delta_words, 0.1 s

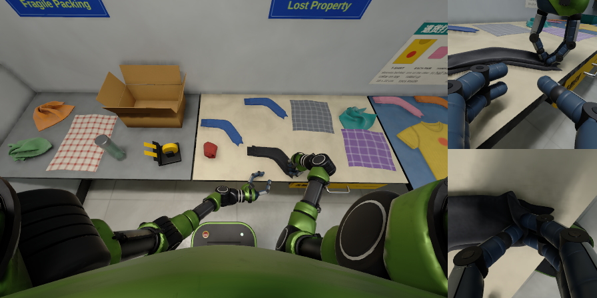R 360 889 342, -1 100 2, 53 2 -85, 0, tips 0 -7 147, 12 6 148, -12 6 147. L 207 863 288, 75 9 65, 66 0 -75, 32, tips 0 25 145, 12 -24 146, -12 -24 147. Base. Head 0 62. Camera 1712, 0 88 47, 100 0 0

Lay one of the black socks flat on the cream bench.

R right 1 near 2 tipnear 1 tipright 1 open 16t500486498i500514498m500514499 L right 0 open 1t500500500i500500500m500499500 B500500500 E501500
